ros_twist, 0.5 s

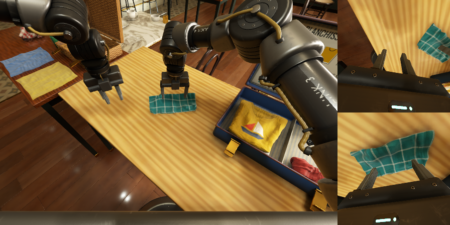R 608 -25 65, -1 0 -100, 4 -100 0, 94. L 507 209 153, 0 -5 -100, 36 -93 5, 40. Base. Head 0 52. Camera 125 1 555, 61 0 -79, 0 -100 0

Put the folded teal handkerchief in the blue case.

right_twist: {linear: {x: 0.006, y: 0.012, z: -0.053}, angular: {x: 0.00, y: 0.00, z: 0.05}}
right_gripper: {position: 0.094}
left_twist: {linear: {x: 0.000, y: 0.000, z: 0.000}, angular: {x: 0.00, y: 0.00, z: 0.00}}
left_gripper: {position: 0.040}
cmd_vel: {linear: {x: 0.000, y: 0.000}, angular: {z: 0.000}}
head: {pan: 0.00, tilt: 0.00}
